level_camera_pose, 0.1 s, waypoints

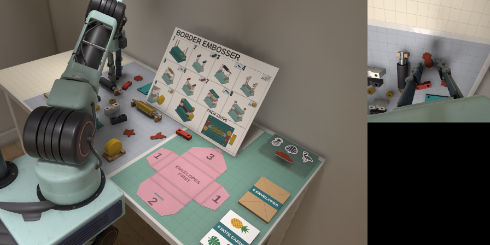R -240 618 1132, 0 100 -1, 32 1 95, 41. Base. Camera 641, 5 60 80, 100 -8 0
R440654533500600499532501595041 B500500500

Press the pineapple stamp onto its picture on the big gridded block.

R440655533500600499532501595040
